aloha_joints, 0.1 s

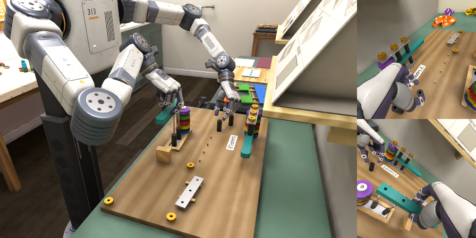R joints 58 24 -83 136 25 -112 93, 376 -27 194, 1 0 -100, 100 0 1, 20, tips 15 28 124, 23 63 125, 6 63 125, -10 43 56, -22 42 51. L joints 75 57 -107 95 118 -26 -18, 506 189 91, -26 -33 -91, -79 61 0, 17, tips 15 -24 124, 15 -69 126, 6 -43 74, -10 -40 67, -21 -39 60. Torso joints 799. Base. Camera 687 -747 567, -32 83 -46, 93 36 -1
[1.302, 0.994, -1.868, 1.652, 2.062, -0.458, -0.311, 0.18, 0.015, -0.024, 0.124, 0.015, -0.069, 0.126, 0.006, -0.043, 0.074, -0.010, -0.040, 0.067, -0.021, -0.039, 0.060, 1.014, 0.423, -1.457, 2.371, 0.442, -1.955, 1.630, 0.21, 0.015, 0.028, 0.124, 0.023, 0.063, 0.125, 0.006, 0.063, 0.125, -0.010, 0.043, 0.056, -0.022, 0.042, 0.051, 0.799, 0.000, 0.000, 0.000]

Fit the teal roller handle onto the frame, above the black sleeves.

[1.303, 0.995, -1.868, 1.654, 2.061, -0.458, -0.310, 0.18, 0.015, -0.024, 0.124, 0.015, -0.069, 0.126, 0.005, -0.043, 0.074, -0.010, -0.040, 0.067, -0.021, -0.039, 0.060, 0.992, 0.435, -1.518, 2.344, 0.392, -1.893, 1.645, 0.05, 0.016, 0.048, 0.119, 0.022, 0.053, 0.122, 0.006, 0.053, 0.121, -0.011, 0.043, 0.056, -0.021, 0.041, 0.052, 0.798, 0.000, 0.000, 0.000]
